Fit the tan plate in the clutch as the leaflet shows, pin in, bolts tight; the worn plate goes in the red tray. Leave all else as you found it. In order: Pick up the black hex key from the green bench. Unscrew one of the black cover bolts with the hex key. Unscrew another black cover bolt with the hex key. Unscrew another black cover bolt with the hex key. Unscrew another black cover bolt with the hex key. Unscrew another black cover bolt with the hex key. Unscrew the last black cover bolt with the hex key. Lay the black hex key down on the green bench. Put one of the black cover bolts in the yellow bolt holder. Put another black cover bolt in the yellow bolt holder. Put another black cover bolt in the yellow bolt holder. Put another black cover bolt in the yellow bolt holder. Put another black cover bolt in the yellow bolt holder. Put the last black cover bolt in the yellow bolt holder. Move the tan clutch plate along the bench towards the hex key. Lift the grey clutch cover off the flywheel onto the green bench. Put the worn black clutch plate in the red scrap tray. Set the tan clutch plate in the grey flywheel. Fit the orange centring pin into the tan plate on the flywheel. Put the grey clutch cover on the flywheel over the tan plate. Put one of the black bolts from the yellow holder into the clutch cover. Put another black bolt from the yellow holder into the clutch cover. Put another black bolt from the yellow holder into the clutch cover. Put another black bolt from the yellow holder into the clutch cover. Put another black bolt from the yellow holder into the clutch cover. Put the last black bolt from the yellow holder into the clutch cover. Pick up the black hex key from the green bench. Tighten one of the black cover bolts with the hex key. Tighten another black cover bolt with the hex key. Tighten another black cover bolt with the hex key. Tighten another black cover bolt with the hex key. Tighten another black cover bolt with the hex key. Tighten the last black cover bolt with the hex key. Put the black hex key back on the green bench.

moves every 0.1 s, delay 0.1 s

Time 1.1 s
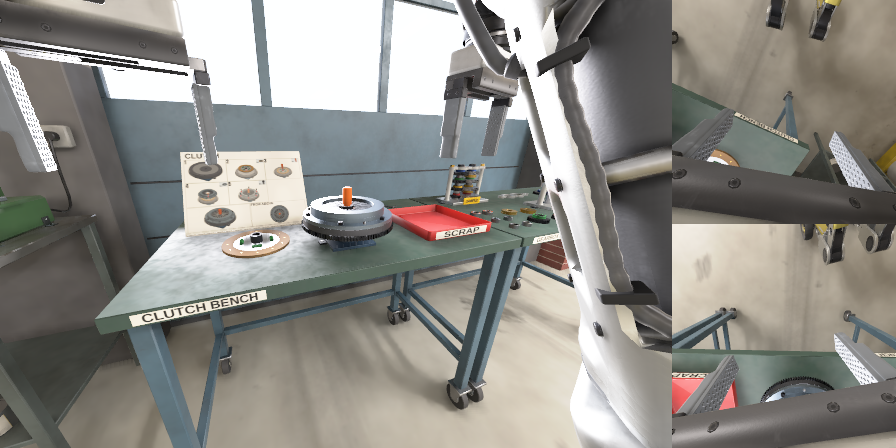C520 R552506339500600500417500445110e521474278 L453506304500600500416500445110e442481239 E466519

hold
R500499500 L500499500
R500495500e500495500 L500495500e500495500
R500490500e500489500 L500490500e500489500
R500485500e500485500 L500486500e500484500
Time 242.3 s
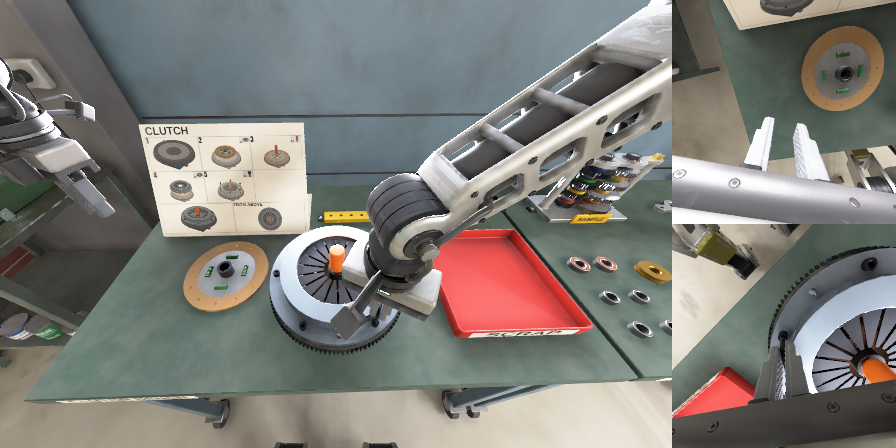C545 R517590288502600504409500541005e574493291 L395568324500600500594500465024e374533258 E500545

R499503501501485500500
R499503501500485500500
R499503501500489500500
R500503501500493500500
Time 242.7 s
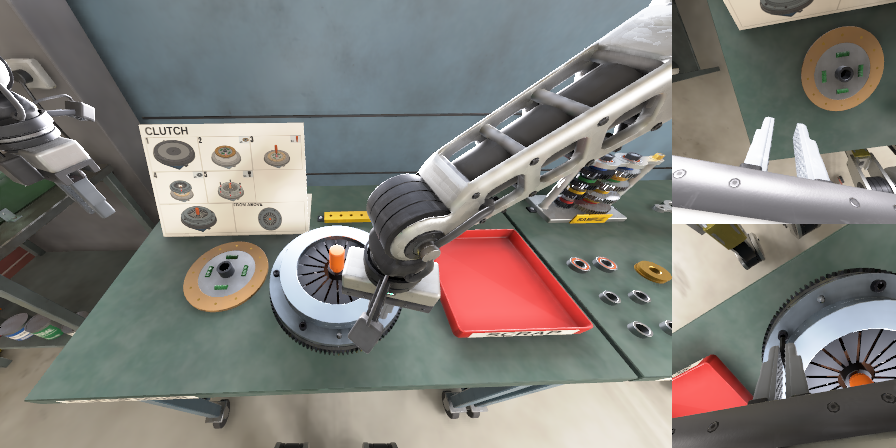C545 R517590288501600505403500522005e574494291 L395568324500600500594500465024e374533258 E500545

R500503500500494500500
R500503500500495500500
R500503500500495500500
R500503501500495500500
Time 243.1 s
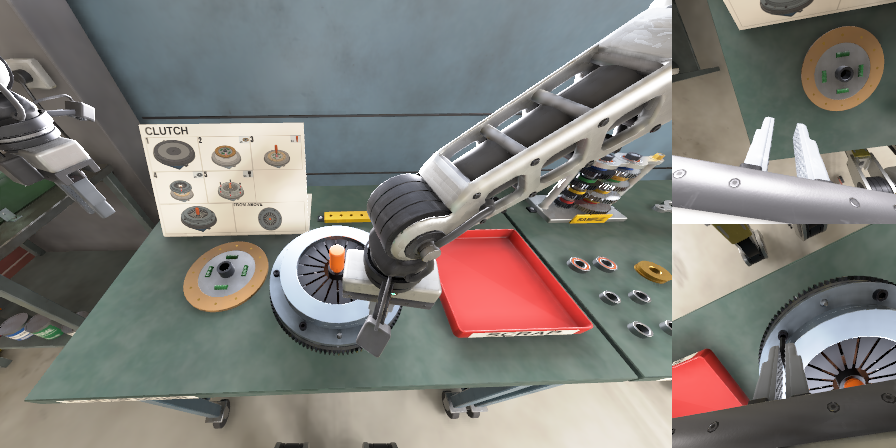C545 R517590288501600505401500514005e575494292 L395568324500600500594500465024e374533258 E500545

R500503501500498500500
R500500500500501500500
hold
hold
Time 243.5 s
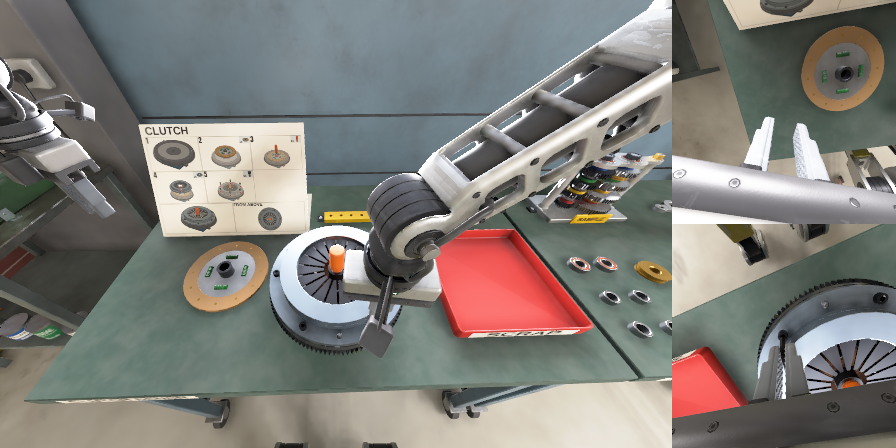C545 R516590288501600505401500513005e575494291 L395568324500600500594500465024e374533258 E500545

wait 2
R500502501500502500500
R500503501500503500500
R500503501501501501500
R500504501501498501500
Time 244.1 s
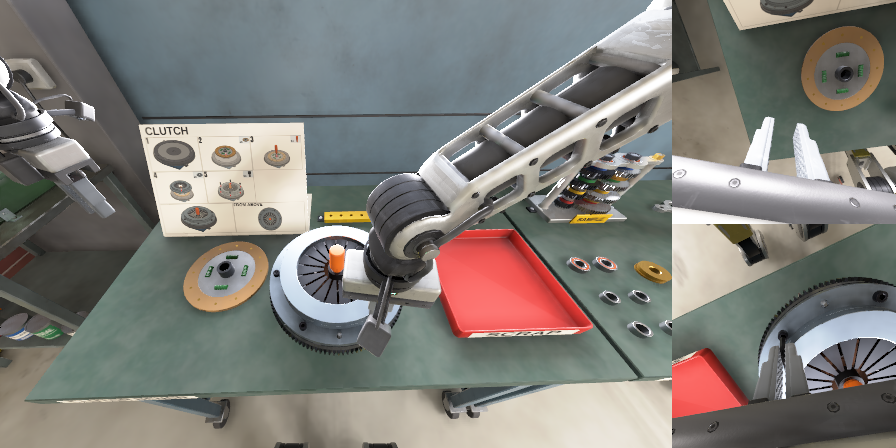C545 R516591288501600505401500516005e575494292 L395568324500600500594500465024e374533258 E500545

R500504501500498500500
hold
hold
R500501501 L505500498499499497500
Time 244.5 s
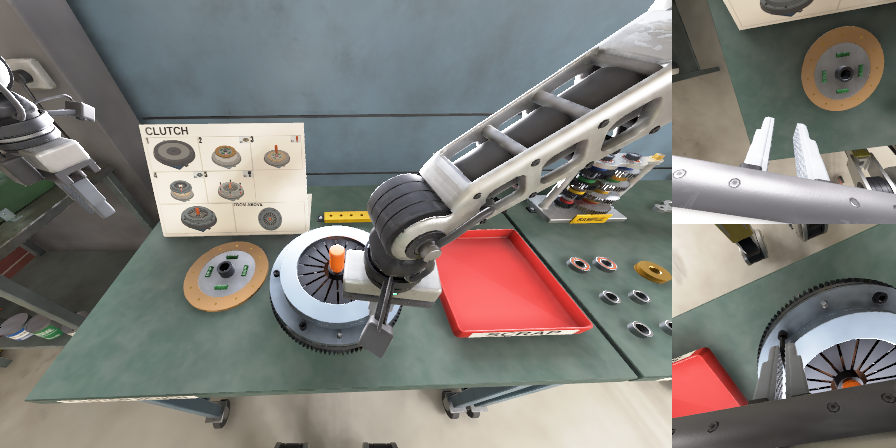C545 R516590288501600505401500514005e575495292 L395568324500600500594500465024e374533258 E500545

R500498501 L510499496498498494500
R500492501 L516498494497498491500
R500484500 L521497492496497488500
R500475500 L526496490495496484500
